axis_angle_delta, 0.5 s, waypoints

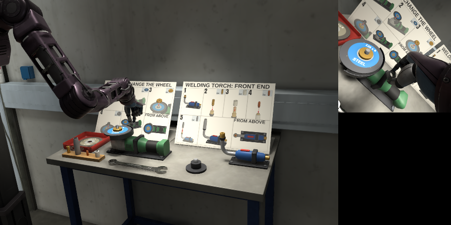R 357 -399 151, 0 0 -100, 98 -22 0, 9, tips 13 24 104, 13 54 105, 6 38 52, -9 36 47, -18 35 43. Base. Camera -853 -672 550, 95 9 -29, 7 -99 -7

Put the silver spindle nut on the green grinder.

position: 4.7 8.1 -0.6; rotation: 0.01 -0.01 1.00 31.0; gripper: 0.0; thumb: 0.1 1.0 -0.3; index: 0.1 -1.1 -0.4; middle: 0.0 0.0 0.0; ring: 0.0 0.0 0.0; little: 0.0 0.0 0.0
base: 0.0 0.0 0.0
